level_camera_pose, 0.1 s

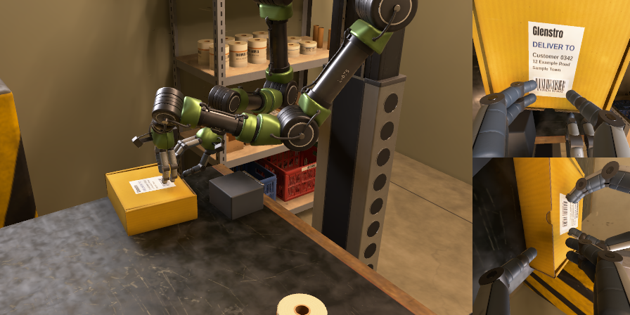R -164 678 1331, -72 55 -42, -47 -84 -28, 45, tips 0 -31 146, 12 30 147, -12 31 147. L -203 663 1256, 0 100 0, -43 0 90, 45, tips 0 32 146, 12 -30 147, -12 -30 147. Base. Camera 1612, 0 44 90, 100 0 0
R459670583428555458453416472045t500500500i500500500m500500500 L449666564500600500457500590045t500500500i500500500m500500500 B500500500

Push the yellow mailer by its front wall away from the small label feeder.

R459669582428555458453416472045i500501500 L451658562498600499458500591052t500504500i500496500m500496500
